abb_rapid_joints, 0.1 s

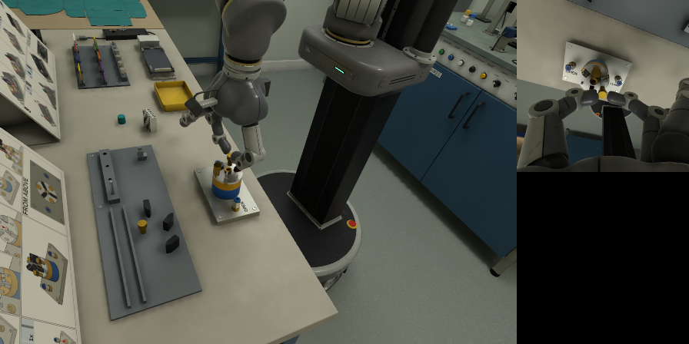R joints -39 31 -21 108 3 51 81, 542 191 936, 0 0 -100, 8 -100 0, 13, tips 0 -19 158, 30 124 157, 0 17 160, -30 122 159. Torso joints 774. Base. Camera 841 601 1357, -51 -55 -66, -81 56 16
MoveAbsJ [-39.0,31.0,-21.4,108.3,2.7,50.6,81.0], vmax, fine, tool0;
g_MoveTo 12.6;
Set_thumb [0.0,-19.1,158.0];
Set_index [30.3,124.3,157.1];
Set_middle [0.0,16.9,159.9];
Set_ring [-30.3,122.3,159.2];
Set_torso [774.0];
Set_base [0.0,0.0,0.0];

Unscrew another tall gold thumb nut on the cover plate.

MoveAbsJ [-44.3,32.4,-28.1,108.4,7.7,51.8,102.9], vmax, fine, tool0;
g_MoveTo 12.9;
Set_thumb [0.0,-18.9,158.1];
Set_index [30.3,123.8,157.8];
Set_middle [0.0,17.2,160.0];
Set_ring [-30.3,124.8,156.7];
Set_base [0.2,0.0,0.0];
